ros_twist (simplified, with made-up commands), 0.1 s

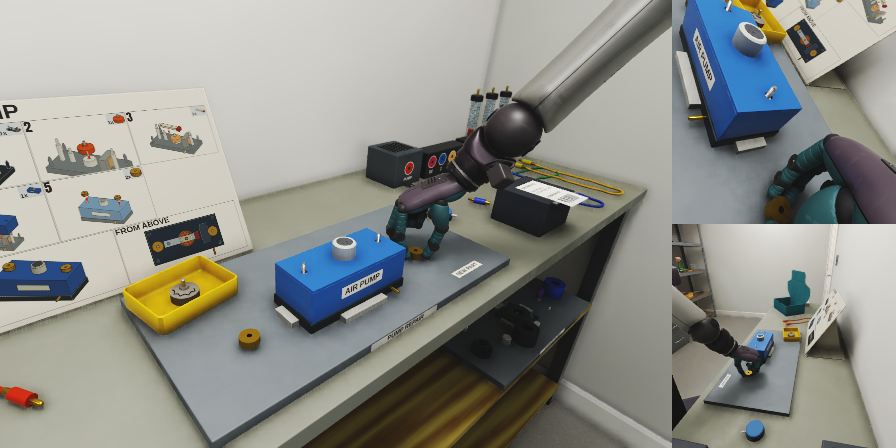R 546 63 30, 0 0 -100, 57 82 0, 18, tips 15 27 124, 24 59 126, 7 61 125, -10 40 65, -21 39 59. Camera 72 455 369, 80 -41 -45, -43 -90 5

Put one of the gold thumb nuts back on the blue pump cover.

twist: {linear: {x: 0.000, y: 0.000, z: 0.000}, angular: {x: 0.00, y: 0.00, z: 0.00}}
gripper: {position: 0.003}
thumb: {thumb_x: 0.000, thumb_y: 0.000, thumb_z: 0.000}
index: {index_x: -0.001, index_y: -0.013, index_z: -0.002}
middle: {middle_x: 0.000, middle_y: 0.000, middle_z: 0.000}
ring: {ring_x: 0.000, ring_y: 0.000, ring_z: -0.013}
little: {little_x: 0.000, little_y: 0.000, little_z: 0.000}
